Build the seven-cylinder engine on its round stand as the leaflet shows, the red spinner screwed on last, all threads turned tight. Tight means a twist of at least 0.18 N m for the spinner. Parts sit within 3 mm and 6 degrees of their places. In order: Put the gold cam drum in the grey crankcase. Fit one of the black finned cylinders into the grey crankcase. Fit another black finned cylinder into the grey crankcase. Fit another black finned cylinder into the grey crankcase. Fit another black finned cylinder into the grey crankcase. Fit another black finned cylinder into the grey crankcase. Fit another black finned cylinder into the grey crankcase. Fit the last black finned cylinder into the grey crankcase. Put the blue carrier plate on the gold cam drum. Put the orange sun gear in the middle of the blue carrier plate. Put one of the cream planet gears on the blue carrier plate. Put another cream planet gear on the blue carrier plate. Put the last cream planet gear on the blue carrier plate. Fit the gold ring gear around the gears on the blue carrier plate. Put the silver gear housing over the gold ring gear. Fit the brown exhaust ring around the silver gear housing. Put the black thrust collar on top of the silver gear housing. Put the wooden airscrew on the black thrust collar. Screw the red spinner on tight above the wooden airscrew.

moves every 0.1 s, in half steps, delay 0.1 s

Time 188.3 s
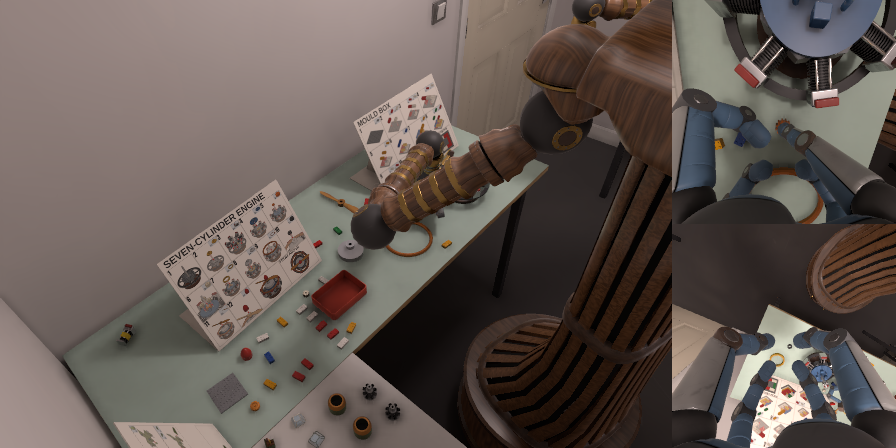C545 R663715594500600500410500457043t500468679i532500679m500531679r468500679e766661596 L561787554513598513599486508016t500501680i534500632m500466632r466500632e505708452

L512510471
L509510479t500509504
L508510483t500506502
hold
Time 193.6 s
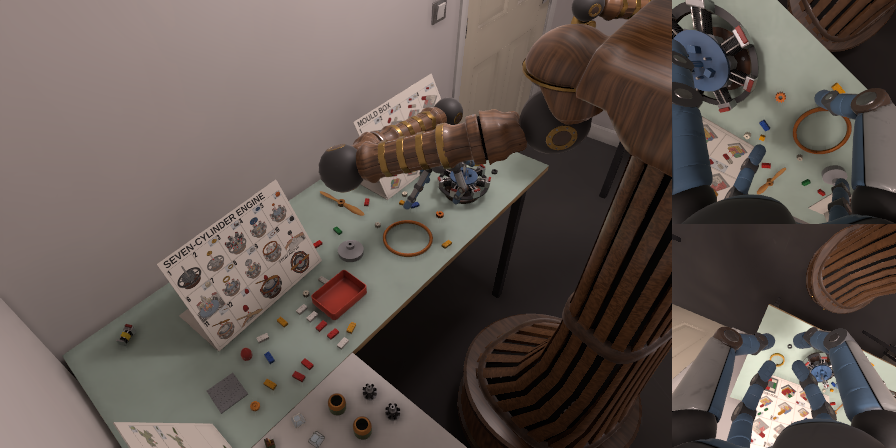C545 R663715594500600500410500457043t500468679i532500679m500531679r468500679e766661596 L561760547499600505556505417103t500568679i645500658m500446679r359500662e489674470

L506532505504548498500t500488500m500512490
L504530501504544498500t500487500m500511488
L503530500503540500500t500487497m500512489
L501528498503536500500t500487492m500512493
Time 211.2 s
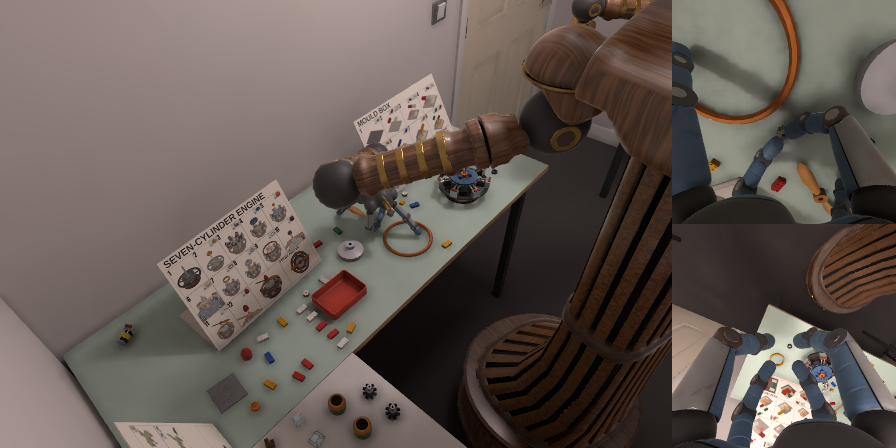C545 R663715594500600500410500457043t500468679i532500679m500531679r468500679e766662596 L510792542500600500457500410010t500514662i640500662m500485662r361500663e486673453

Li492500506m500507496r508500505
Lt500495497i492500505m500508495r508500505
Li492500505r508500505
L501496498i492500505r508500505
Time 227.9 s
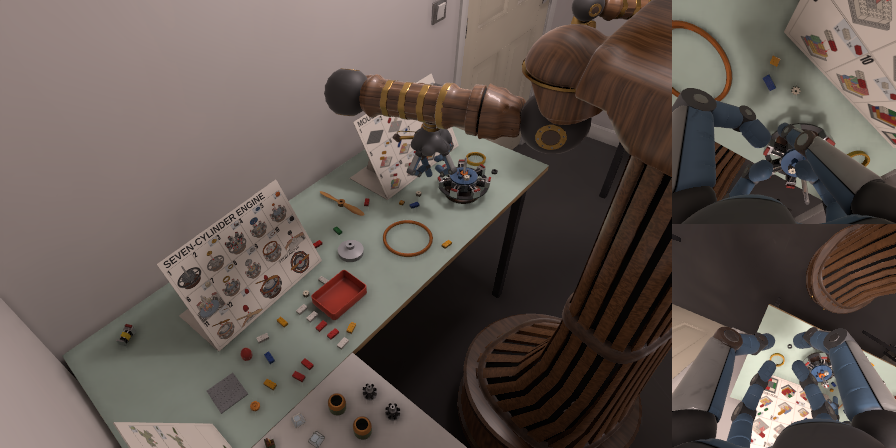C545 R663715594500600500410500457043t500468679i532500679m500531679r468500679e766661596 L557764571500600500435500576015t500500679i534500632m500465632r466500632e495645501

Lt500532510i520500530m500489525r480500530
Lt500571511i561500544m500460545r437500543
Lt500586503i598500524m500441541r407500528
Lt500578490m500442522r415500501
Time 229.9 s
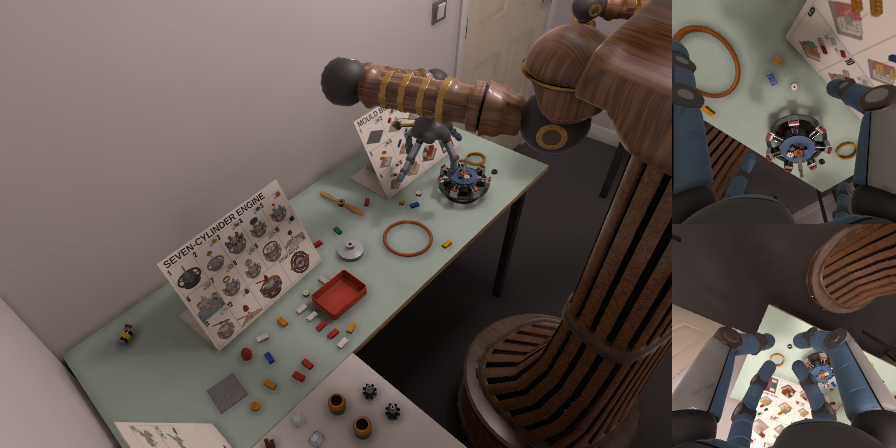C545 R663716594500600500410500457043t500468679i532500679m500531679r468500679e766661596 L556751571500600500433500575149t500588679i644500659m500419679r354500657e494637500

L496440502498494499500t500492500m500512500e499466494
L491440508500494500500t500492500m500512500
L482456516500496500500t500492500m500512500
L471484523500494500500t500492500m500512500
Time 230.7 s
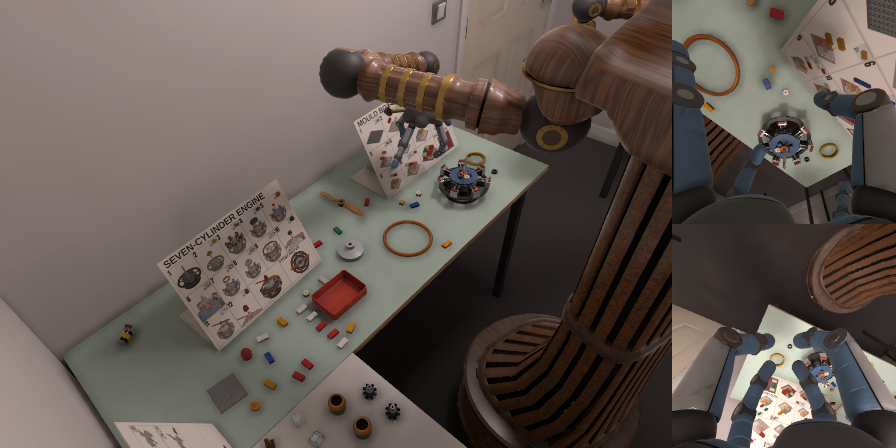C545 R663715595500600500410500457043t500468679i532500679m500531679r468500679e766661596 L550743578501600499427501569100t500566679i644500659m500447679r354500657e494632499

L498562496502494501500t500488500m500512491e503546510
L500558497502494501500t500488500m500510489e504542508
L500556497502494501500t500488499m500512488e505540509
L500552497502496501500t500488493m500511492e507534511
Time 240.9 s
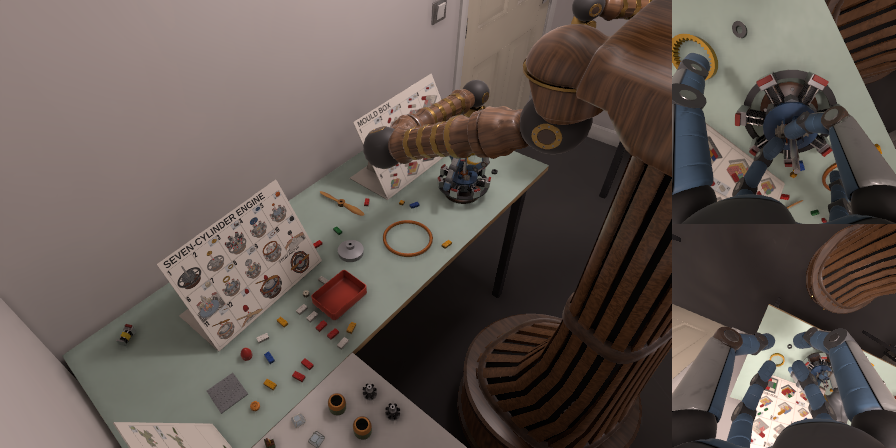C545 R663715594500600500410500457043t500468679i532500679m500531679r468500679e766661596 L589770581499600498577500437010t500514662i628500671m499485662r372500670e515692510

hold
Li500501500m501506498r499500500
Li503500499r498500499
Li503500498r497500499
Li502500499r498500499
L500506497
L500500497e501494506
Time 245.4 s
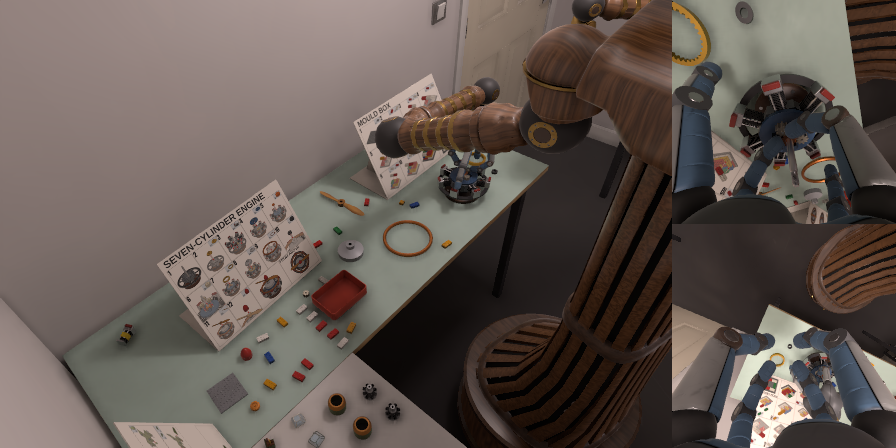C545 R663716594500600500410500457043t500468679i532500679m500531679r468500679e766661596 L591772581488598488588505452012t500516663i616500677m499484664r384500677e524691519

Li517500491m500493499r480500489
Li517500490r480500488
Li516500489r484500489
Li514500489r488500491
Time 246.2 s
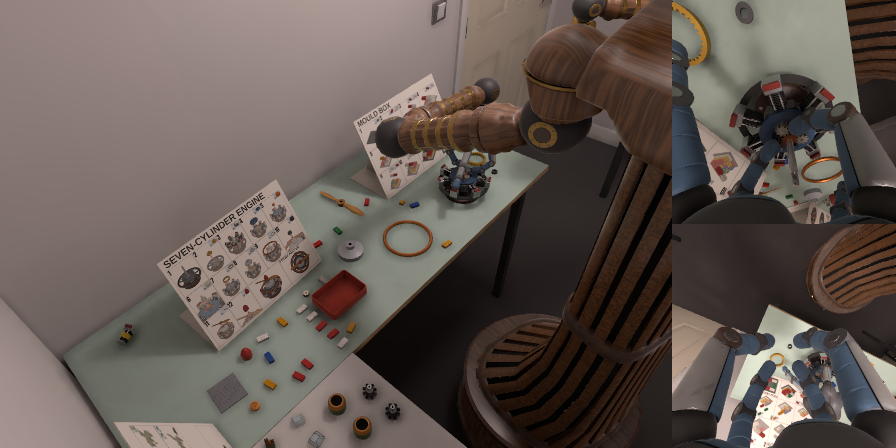C545 R663716594500600500410500457043t500468679i532500679m500531679r468500679e766661596 L591772581488598488588505452026t500522663i645500658m499477663r355500658e524691519

hold
L500482497i501500500
L500464497
L500444497e493474509
L500432497501500498500e488468509
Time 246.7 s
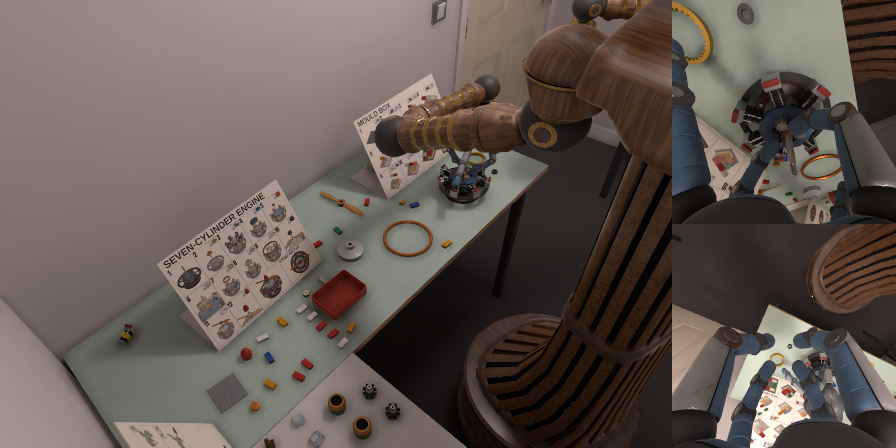C545 R663716595500600500410500457043t500468679i532500679m500531679r468500679e766661596 L591768581488599488588505452026t500522663i647500657m499477663r355500658e523690519

L498434496507500495500e479476494
L498440496511500489500e472488478
L498446496514500486500e469494471
L498452496513500487500
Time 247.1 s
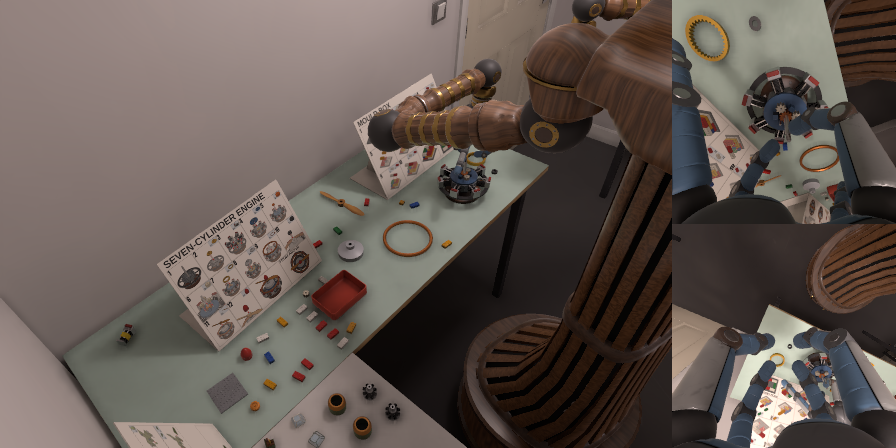C545 R663716595500600500410500457043t500468679i532500679m500531679r468500679e766661596 L591754581492599493588503452026t500522663i646500658m499477663r355500658e518685518

L498466496507500491500
L500480497504500495500
L500490497
L500494497
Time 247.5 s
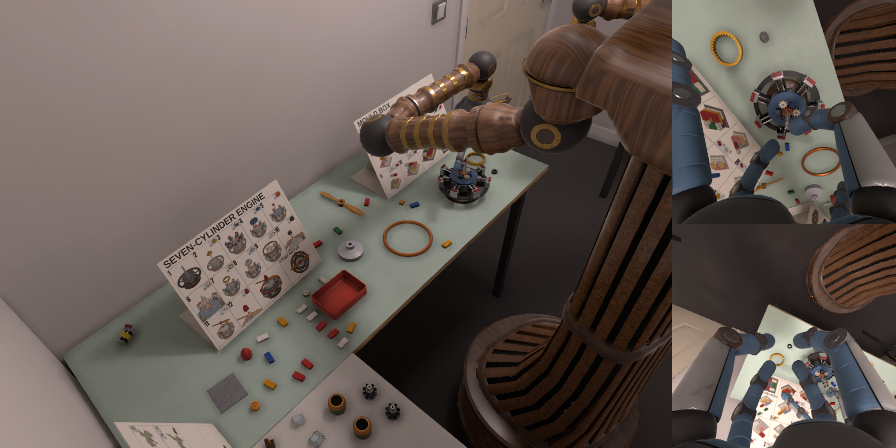C545 R663715594500600500410500457043t500468679i532500679m500531679r468500679e766661596 L591747581499600500588500452026t500522663i646500658m499477663r355500658e513684513

L500496497
L500498497501500498500
hold
hold
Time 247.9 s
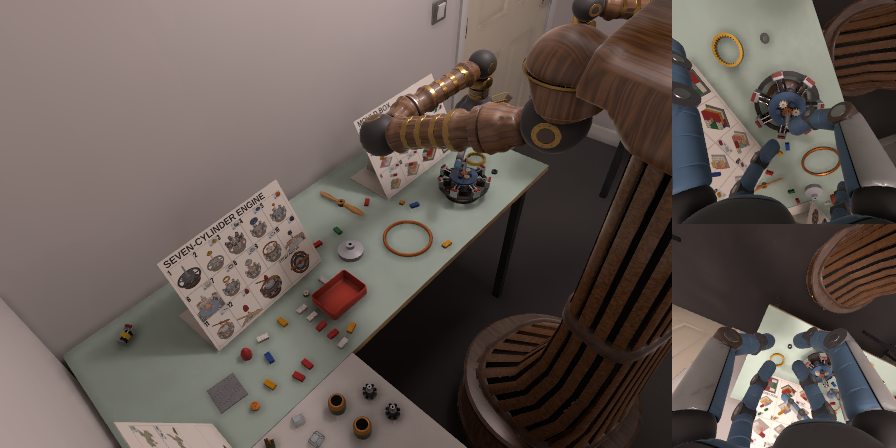C545 R663716595500600500410500457043t500468679i532500679m500531679r468500679e766661596 L591746581500600500588500452026t500522663i646500658m499477663r355500658e513684513

Lt500497501i495500504m500500502r504500504
Lt500486504i476499518m500498512r525499518
Lt500466503i431496533m500494521r568498532
Lt500457497i403495529m500495521r595497529
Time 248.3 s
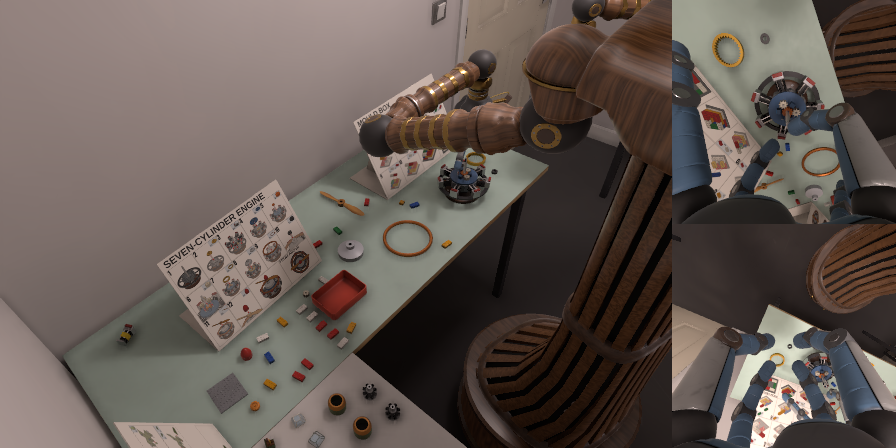C545 R663716594500600500410500457043t500468679i532500679m500531679r468500679e766661596 L591746581500600500588500452023t500518665i640500663m499476666r360500663e513684512

Lt500464492i412496516m500496514r589497515
Li442498502m500498506
Lt500493496i475499497m500503501
Lt500499499r509500498
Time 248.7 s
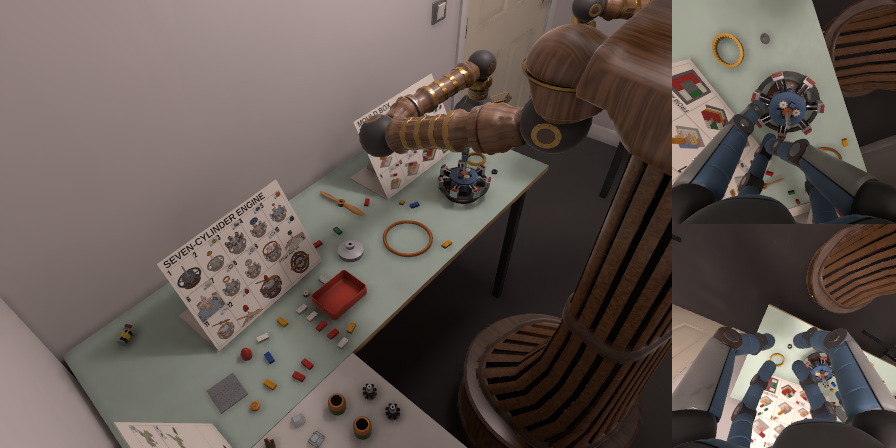C545 R663716594500600500410500457043t500468679i532500679m500531679r468500679e766661596 L591746581500600500588500452000t500475662i543495692m499467689r457497691e513684512

Lt500503502i485502489m500511489r512501490
Lt500509507i493504471m500508471r507503470
Lt500523515i501505451m501500451r503503451
Lt500523515i511503457m501494450r490502453
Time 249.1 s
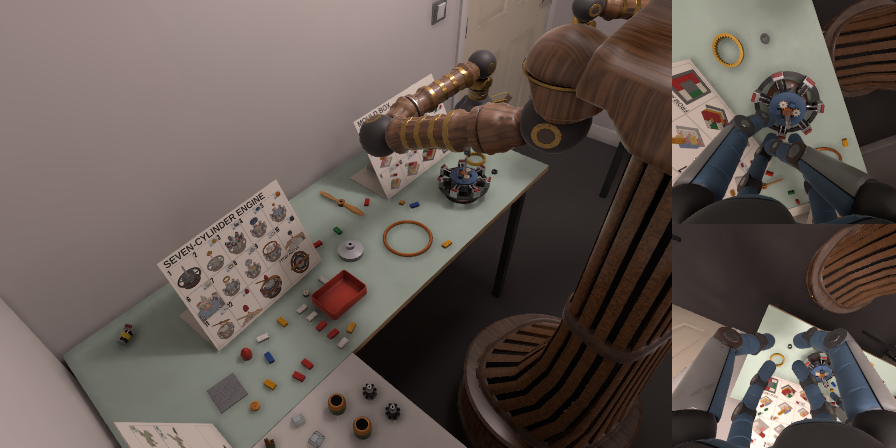C545 R663716594500600500410500457043t500468679i532500679m500531679r468500679e766661596 L591746581500600500588500452000t500475662i522497680m499471682r477498680e513684513

Lm501501462r487501471
Lt500510506m500496488
Li504500496m500497496r495500497
Li502500495
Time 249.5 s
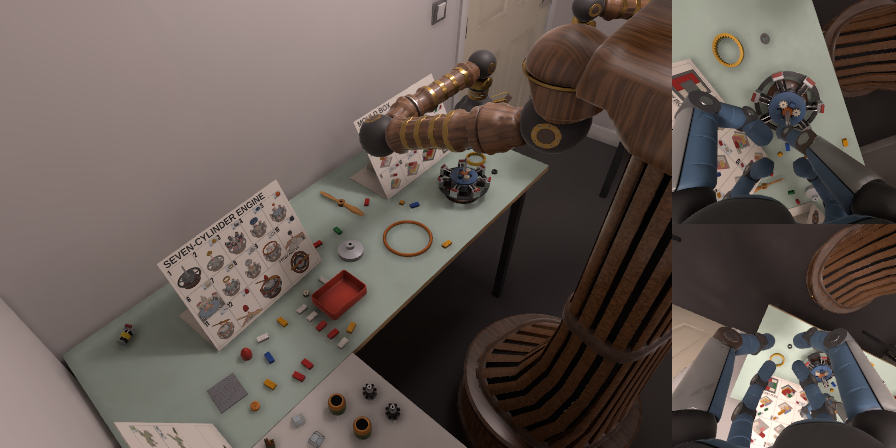C545 R663716594500600500410500457043t500468679i532500679m500531679r468500679e766661596 L591746581500600500588500452011t500498677i532500637m500467634r468500633e513684513

L492498491500498500500r499500499
L478500480500496500500
L460502466498490499500e472504461
L445504454500486497500e463506440
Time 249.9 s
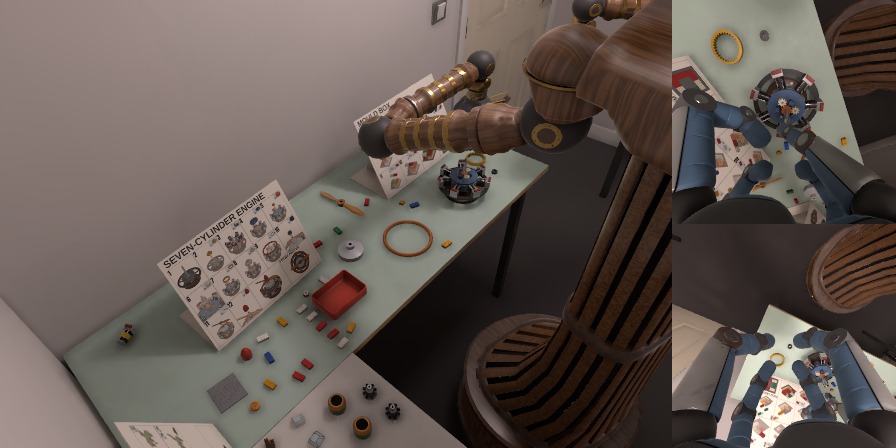C545 R663716595500600500410500457043t500468679i532500679m500531679r468500679e766661596 L589746580500600500588500453015t500500679i534500632m500466632r466500632e512685510

L429506442500480497500e456514417
L413506429498474496500e455518396
L405508420497468495500e456518381
L402508418498462493500e462518371
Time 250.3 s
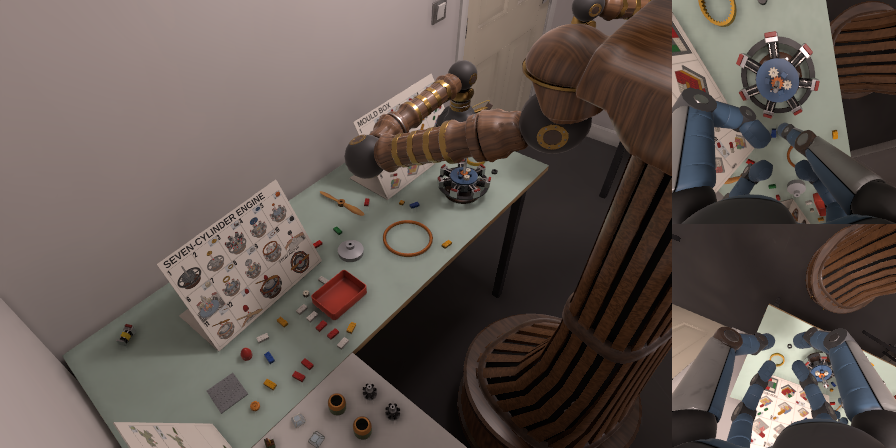C545 R663716594500600500410500457043t500468679i532500679m500531679r468500679e766661596 L574747568502600500595498467015t500500679i534500632m500466632r466500632e502688491

L401510419498458493500e471520363
L399508418498456493500e483518360
L399508418498454493500e479488362
L400510417499454492500e482470364
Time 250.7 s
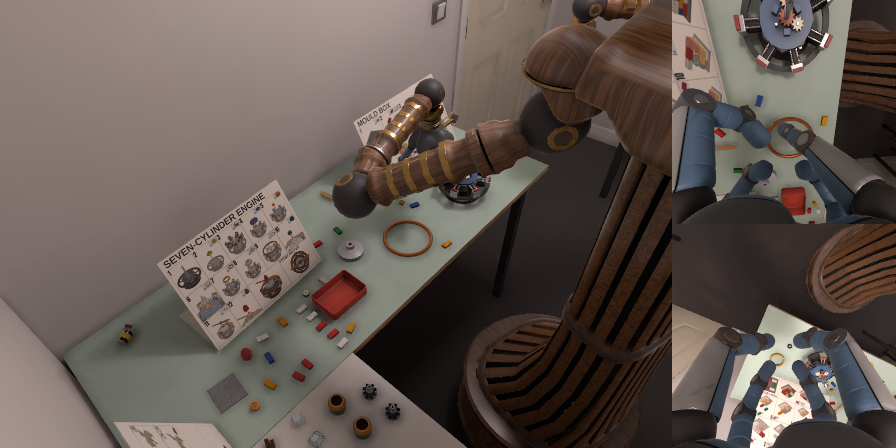C545 R663715594500600500410500457043t500468679i532500679m500531679r468500679e766662596 L550750548509600501600491502015t500500679i534500632m500466632r466500632e494691452

L399508418499452492500e499484362
L402508418501450493500e521506364
L402508418503448492500e534510369
L402510418503448492500e542510375
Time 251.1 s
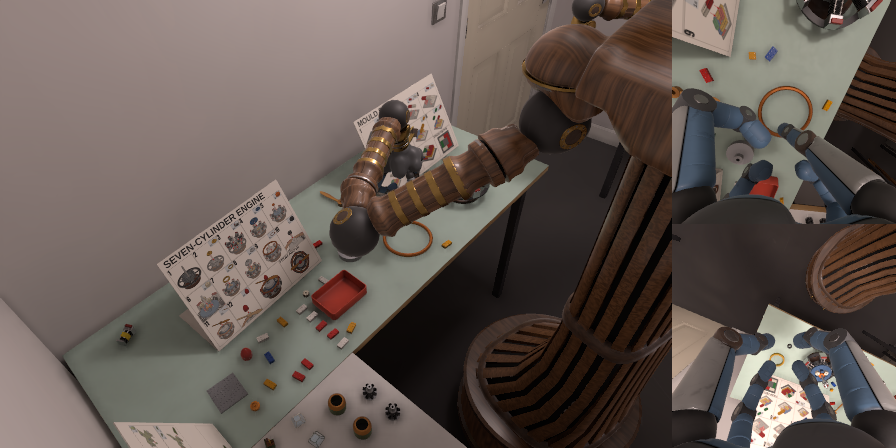C545 R663715594500600500410500457043t500468679i532500679m500531679r468500679e766662596 L530752533513599505593485534015t500500679i534500632m500466632r466500632e495689428

L402510418503450492500e548510387
L402510418505450494500e553510400
L402508418504450495500e556510409
L403508419505450497500e556510422
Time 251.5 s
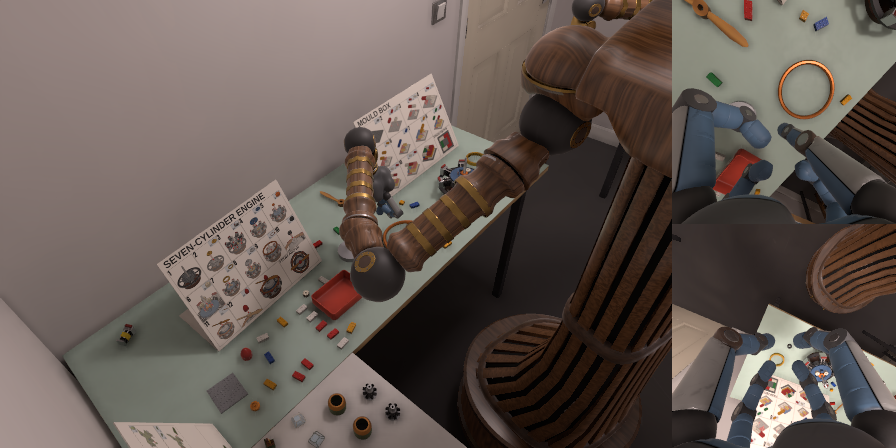C545 R663715594500600500410500457043t500468679i532500679m500531679r468500679e766662596 L508754515516598515571478567015t500500679i534500632m500466632r466500632e506692401

L403508419505452497500e554510431
L402508418507454498500e550502440
L419508429506462499500e519456444
L441506449503474500500e483410454
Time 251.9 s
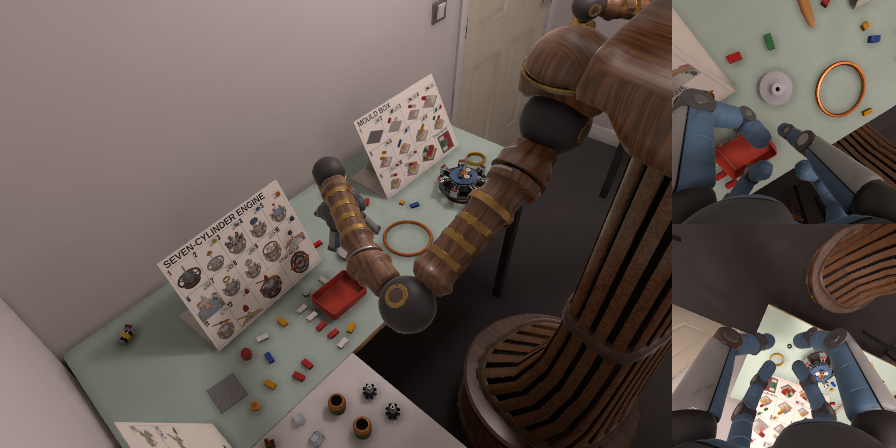C545 R663715594500600500410500457043t500468679i532500679m500531679r468500679e766661596 L486756497512596525542472587015t500500679i534500632m500466632r466500632e519694384

L458502462502482501500e470396467
L462500468503484500500e477408474
L463502466503484500500e484424482
L452506457504480501500e487424485
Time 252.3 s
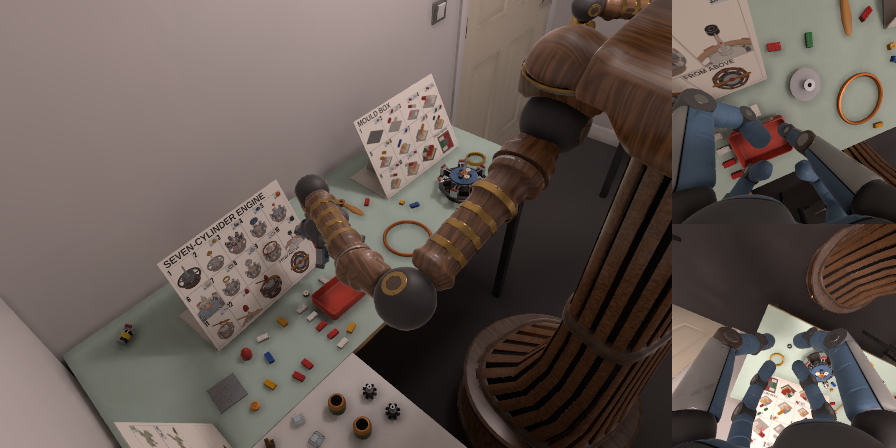C545 R663715594500600500410500457043t500468679i532500679m500531679r468500679e766662596 L474757488508596528526470592015t500500679i534500632m500466632r466500632e515674376

L434512441506474499500e490420484
L428520436506474499500e493440489
L435530444504478501500e494470498
L455538460502484501500e495490503
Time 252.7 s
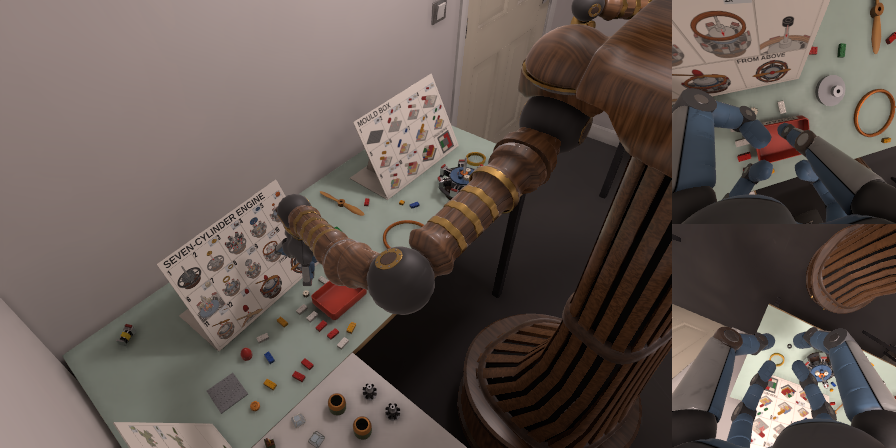C545 R663715594500600500410500457043t500468679i532500679m500531679r468500679e766661596 L460761477504594533509467594015t500500679i534500632m500466632r466500632e513658373

L473540476502488501500e495504506
L487536487502492501500e498514506
L499526494
L501512498
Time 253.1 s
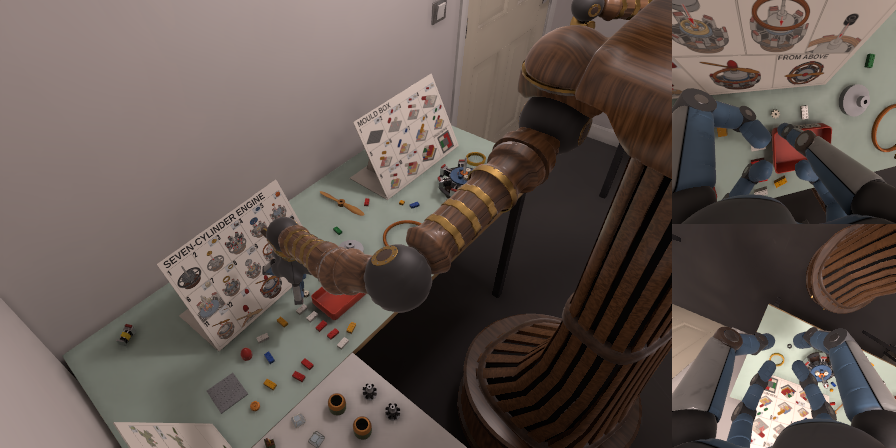C545 R663715594500600500410500457043t500468679i532500679m500531679r468500679e766662596 L453770471501594534500466594015t500500679i534500632m500466632r466500632e512659374

L503506500
hold
hold
hold
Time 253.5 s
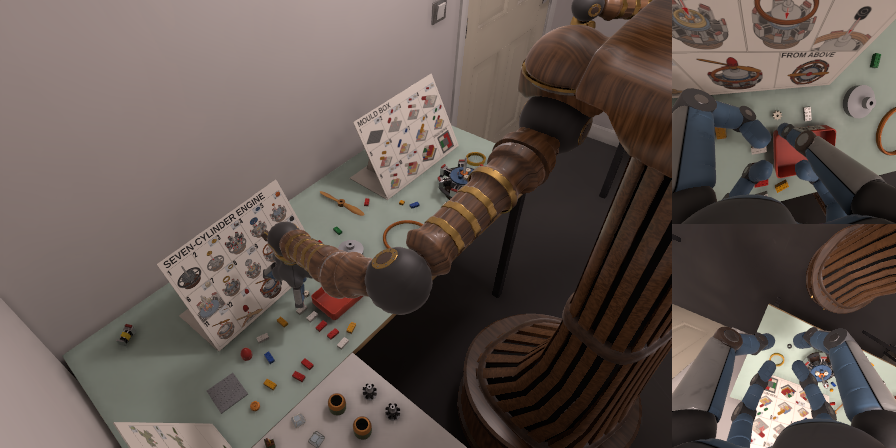C545 R663715594500600500410500457043t500468679i532500679m500531679r468500679e766661596 L452772471500594534500466594015t500500679i534500632m500466632r466500632e512660374

hold
hold
L504498501
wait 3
L503508502
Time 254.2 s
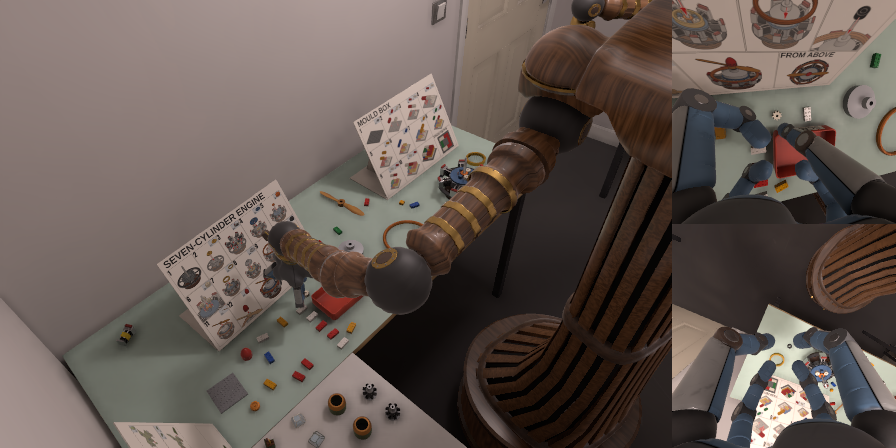C545 R663715594500600500410500457043t500468679i532500679m500531679r468500679e766661596 L453772471500594534500466594015t500500679i534500632m500466632r466500632e512660374

L503520505
L502530507
L501538508
L502540507500500503500e493522515
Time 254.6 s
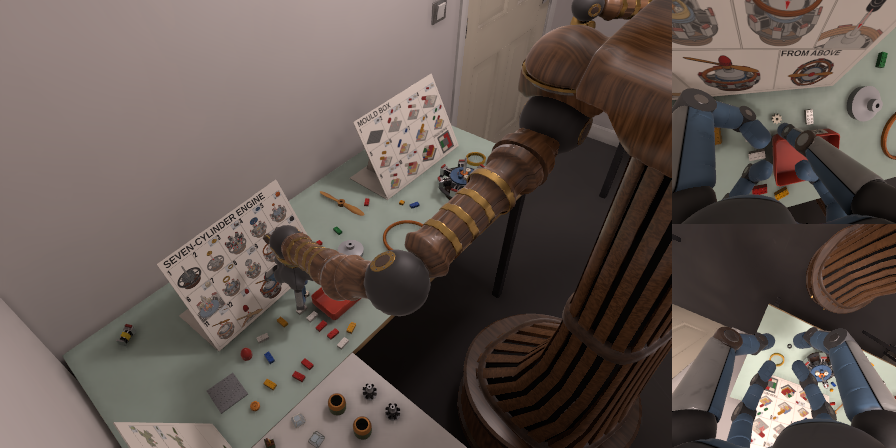C545 R663715594500600500410500457043t500468679i532500679m500531679r468500679e766661596 L453777472501594534500466594015t500500679i534500632m500466632r466500632e512664375

L502536504
L501530498
L504524498
L503516500
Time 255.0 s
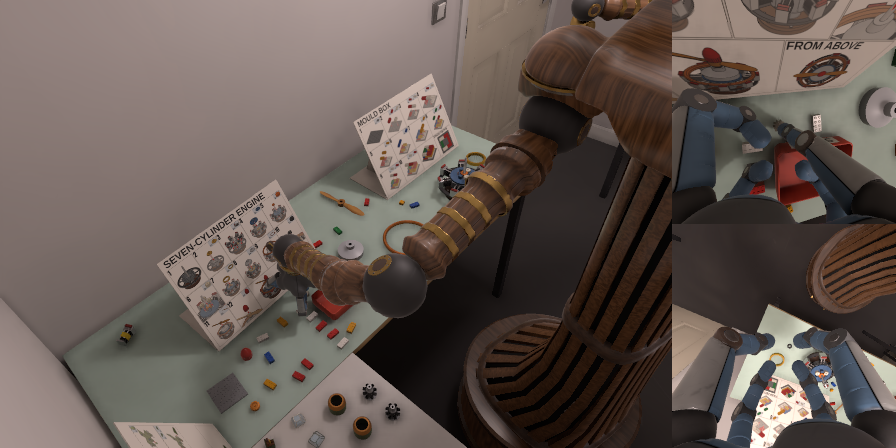C545 R663715594500600500410500457043t500468679i532500679m500531679r468500679e766661596 L453786473500594534500466594015t500500679i534500632m500466632r466500632e511669378

L503508500
L501504498
hold
hold
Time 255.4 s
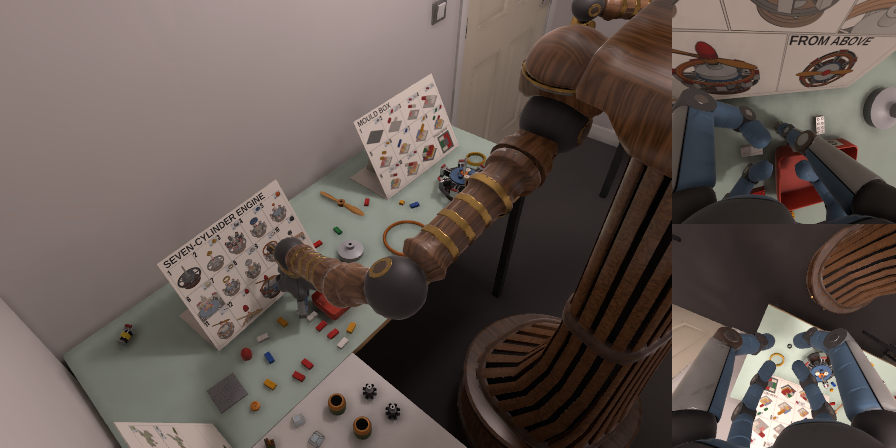C545 R663715594500600500410500457043t500468679i532500679m500531679r468500679e766661596 L453787473500594535500465594015t500500679i534500632m500466632r466500632e511671378

hold
L495502493
L490502487
L482502481t500500499
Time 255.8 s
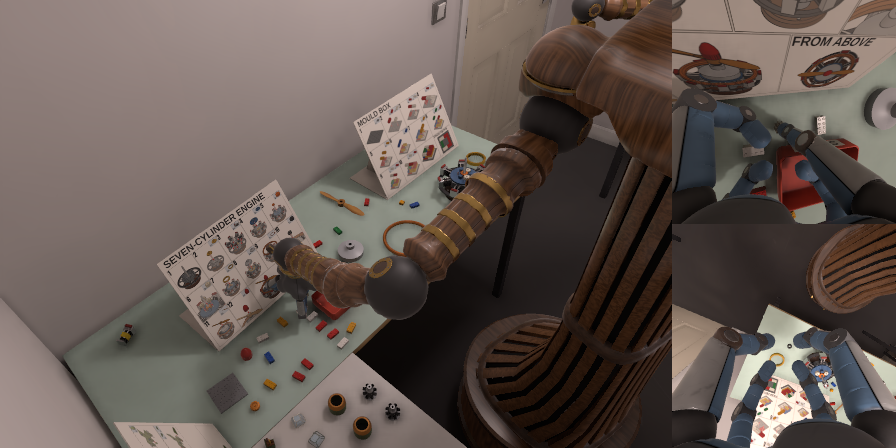C545 R663715594500600500410500457043t500468679i532500679m500531679r468500679e766662596 L452787472499594535500465594016t500501679i534500632m500466632r466500632e511671379

L474502477t500499499
L467502477e493502509
L464502474e491500511
L465502473
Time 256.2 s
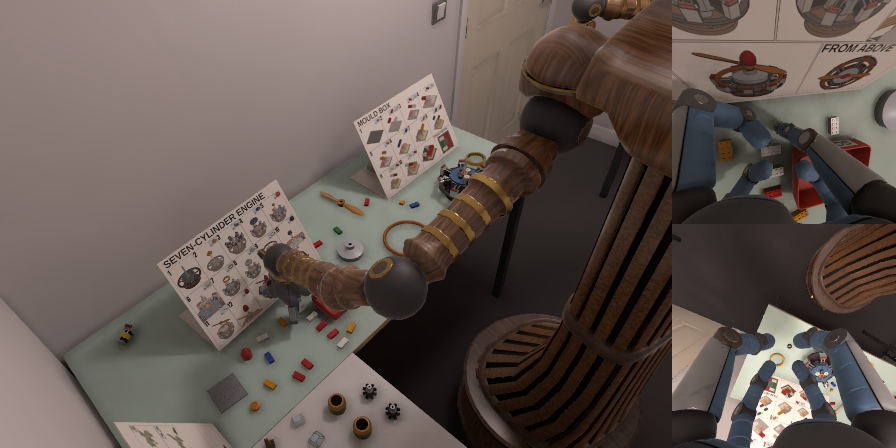C545 R663715594500600500410500457043t500468679i532500679m500531679r468500679e766662596 L446787468500594535500465594015t500500679i534500632m500466632r466500632e511671379

L468502472
L468502472
L467500471
L468500470t500499499
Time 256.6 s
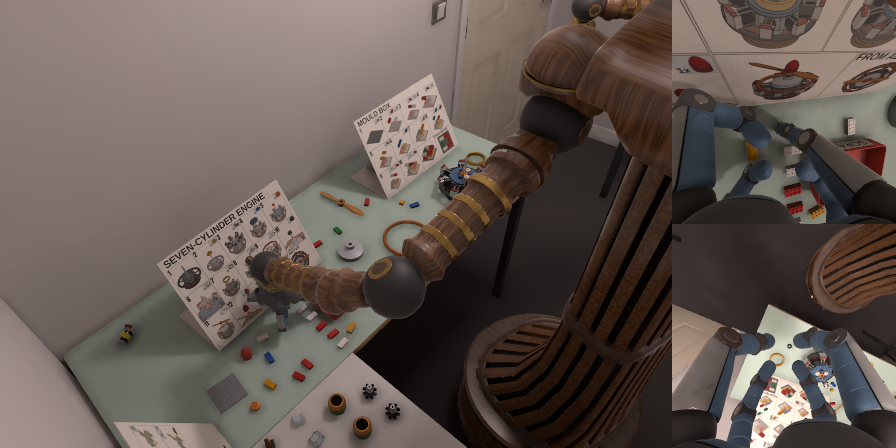C545 R663715594500600500410500457043t500468679i532500679m500531679r468500679e766661596 L438787462500594535500465594015t500500679i534500632m500466632r466500632e511673380

L469502468
L470500467t500499500e493502509
L473500466t500498499e494502508
L480500464e498502503
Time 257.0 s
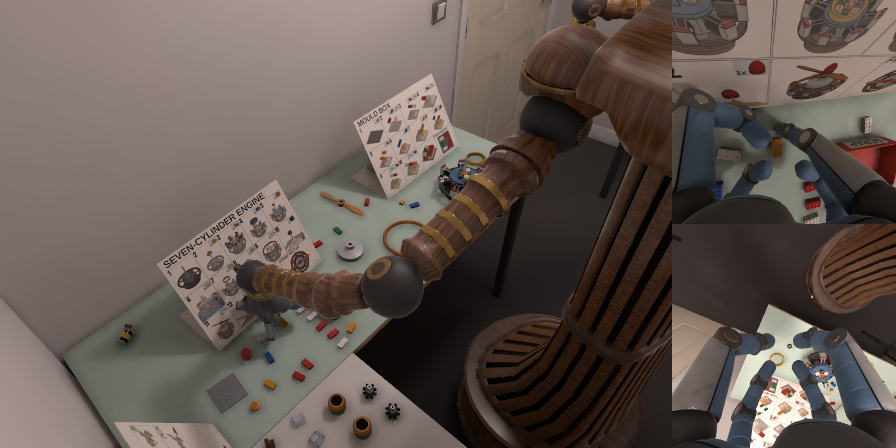C545 R663715594500600500410500457043t500468679i532500679m500531679r468500679e766661596 L431787455500594535500465594015t500500679i534500632m500466632r466500632e510674381

L488502460t500499500
L494500459
L501502463
L503502470
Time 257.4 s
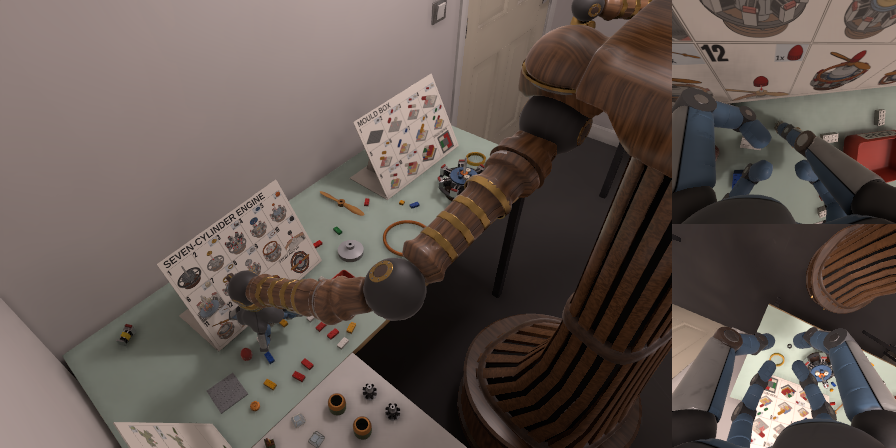C545 R663715594500600500410500457043t500468679i532500679m500531679r468500679e766661596 L428787447500594535500465594015t500500679i534500632m500466632r466500632e511674381

L505502474t500499500
L505502481t500501500
L504502488t500500499
L503502492t500498499
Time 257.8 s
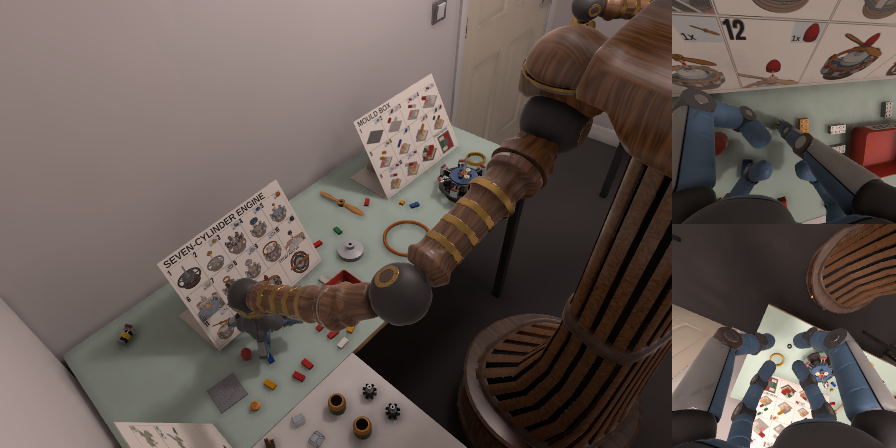C545 R663715594500600500410500457043t500468679i532500679m500531679r468500679e766661596 L428787443499594535500465594017t500502680i534500632m500466632r466500632e513675378

L504502495t500497498
Lt500496498
Lt500498498
Lt500497498
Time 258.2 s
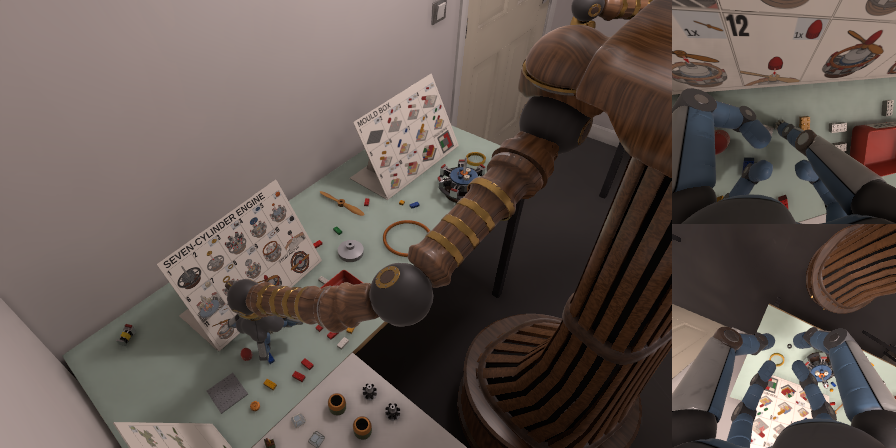C545 R663715594500600500410500457043t500468679i532500679m500531679r468500679e766661597 L429787442499594535500465594015t500500679i534500632m500466632r466500632e514675378

Lt500498499
hold
hold
L503488500t500501500
L503472500
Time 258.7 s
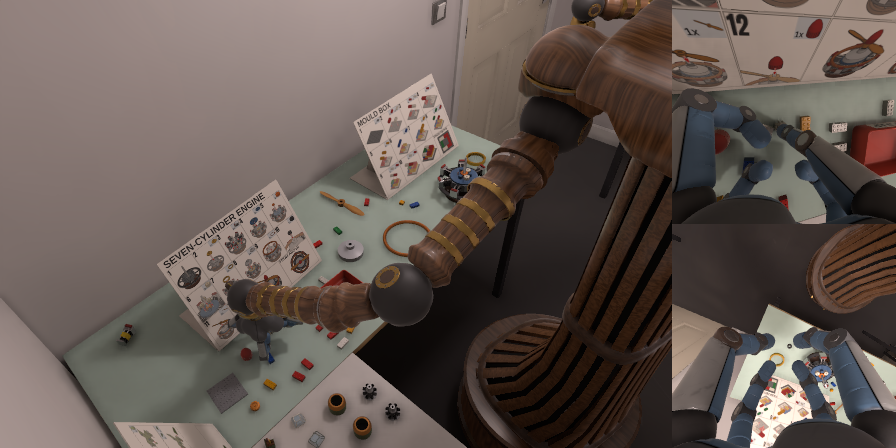C545 R663715594500600500410500457043t500468679i532500679m500531679r468500679e766661597 L429787442499594534500466594013t500498678i534500632m500466632r466500632e514675378

L503456500e495468491
L504452498497500500500t500501501
L509464495491500498500
L516482490484500498500
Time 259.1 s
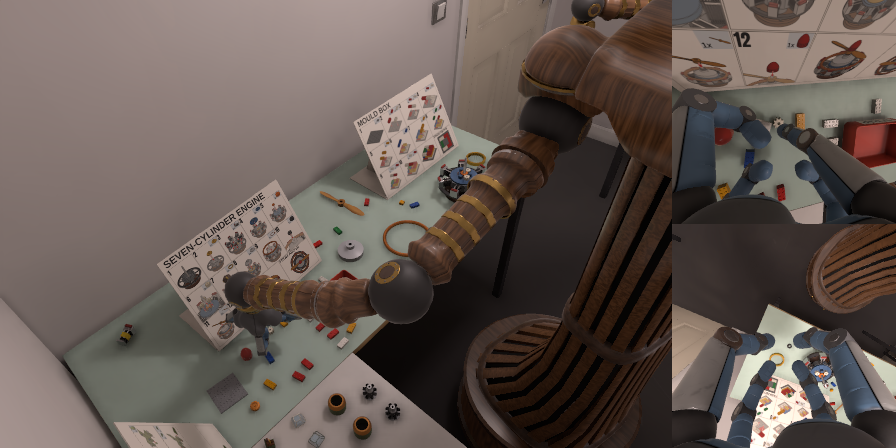C545 R663715594500600500410500457043t500468679i532500679m500531679r468500679e766661596 L429780442499594533500467594014t500500678i534500632m500466632r466500632e513669375

L520492485476500499500
L521494483470500499500
L522496484470500499500
L522496484473502499500
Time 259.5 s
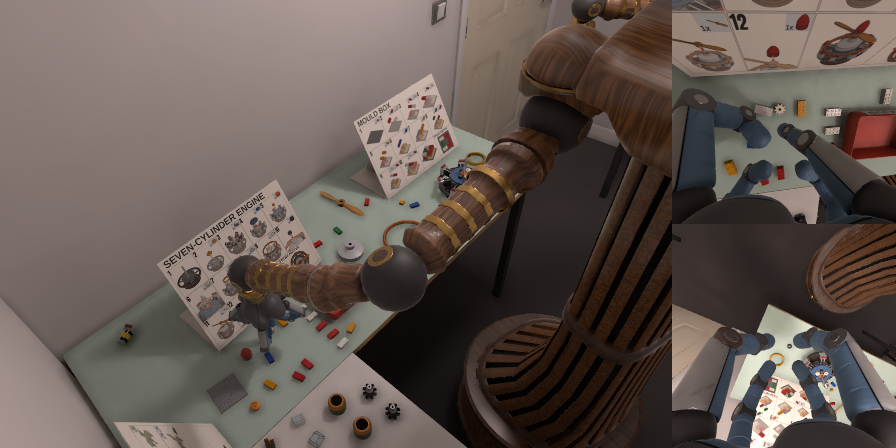C545 R663715594500600500410500457043t500468679i532500679m500531679r468500679e766661596 L432778438500599517500483599015t500500679i534500632m500466632r466500632e510659376

L515500487480502500500e474470523
L509502492487500500500e484484518
L508502496493500499500e491498511
L504500498496500499500e493498509
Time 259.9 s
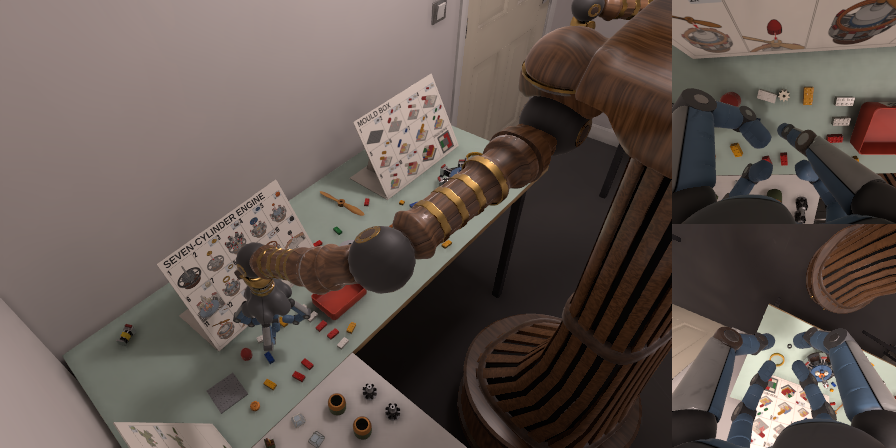C545 R663715594500600500410500457043t500468679i532500679m500531679r468500679e766661596 L435779435500600502500498600015t500500679i534500632m500466632r466500632e506653380

hold
L503496500
hold
hold
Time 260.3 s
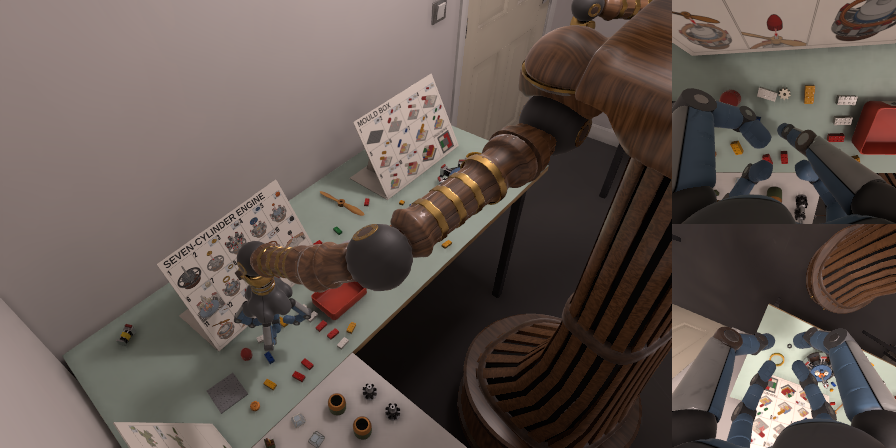C545 R663715594500600500410500457043t500468679i532500679m500531679r468500679e766662596 L436779435501600500500500600015t500500679i534500632m500466632r466500632e505653381

Lt500501500i501500501m500500501r500500501
Lt500516507i508500516m500496514r492500516
Lt500552512i540500541m500476537r460500540
Lt500580508i583500538m500445546r420500540
Lt500588495i597500512m500431532r407500515
